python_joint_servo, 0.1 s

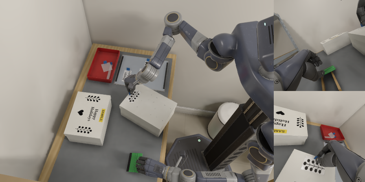R joints 62 86 -107 108 49 -78 114, 473 -301 143, 5 17 -98, 57 -82 -11, 0, tips 15 42 125, 17 53 126, 6 45 64, -10 41 58, -22 41 53. L joints -66 -15 55 99 63 -29 -41, 484 75 82, 40 -45 -80, -77 32 -56, 20, tips 15 -29 125, 21 -64 125, 4 -64 125, -12 -65 122, -27 -67 110. Torso joints 675. Base. Camera 587 380 1209, -12 -53 -84, -98 21 1
right.servo_j([1.077, 1.503, -1.865, 1.892, 0.847, -1.362, 1.998])
right.gripper.move(0.000)
right.move_thumb(0.015, 0.042, 0.125)
right.move_index(0.017, 0.053, 0.126)
right.move_middle(0.006, 0.045, 0.064)
right.move_ring(-0.010, 0.041, 0.058)
right.move_little(-0.022, 0.041, 0.053)
left.servo_j([-1.150, -0.262, 0.959, 1.732, 1.107, -0.509, -0.719])
left.gripper.move(0.020)
left.move_thumb(0.015, -0.029, 0.125)
left.move_index(0.021, -0.064, 0.125)
left.move_middle(0.004, -0.064, 0.125)
left.move_ring(-0.012, -0.065, 0.122)
left.move_little(-0.027, -0.067, 0.110)
torso.move(0.675)
base.move(0.000, 0.000, 0.000)

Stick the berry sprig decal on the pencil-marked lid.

right.servo_j([1.076, 1.499, -1.869, 1.890, 0.846, -1.360, 1.998])
right.move_thumb(0.015, 0.045, 0.124)
right.move_index(0.017, 0.051, 0.125)
right.move_middle(0.006, 0.045, 0.065)
right.move_ring(-0.011, 0.042, 0.057)
right.move_little(-0.021, 0.041, 0.053)
left.servo_j([-1.150, -0.260, 0.960, 1.731, 1.105, -0.511, -0.719])
left.gripper.move(0.019)
left.move_thumb(0.015, -0.030, 0.124)
left.move_little(-0.027, -0.066, 0.110)
